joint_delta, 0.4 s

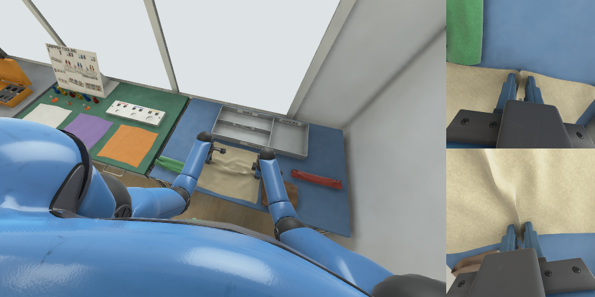R joints -21 14 70 0 -84 -67, 486 -63 14, 0 0 -100, 100 -3 0, 16. L joints 2 11 74 0 -85 86, 495 233 14, 0 0 -100, 100 -3 0, 19. Torso joints 808. Base. Camera 93 20 898, 49 15 -86, 29 -96 0

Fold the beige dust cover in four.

R500500491500508500503 L501503490501506499499 B500500500
